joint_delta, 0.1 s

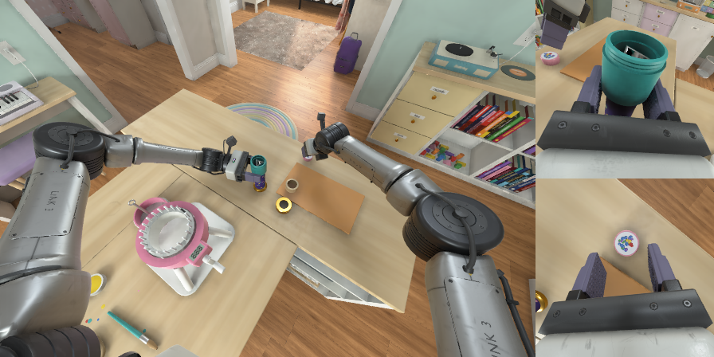R joints 86 3 -108 51 -91 47 19, 716 33 73, 39 26 -88, 55 -84 0, 56. L joints 88 50 -126 92 -148 -49 40, 532 178 110, 14 -99 -5, -99 -14 0, 51. Torso joints 246. Camera 223 25 620, 48 19 -85, 37 -93 0

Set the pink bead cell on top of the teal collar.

R499498500497498498501500 L500500500500500500500488
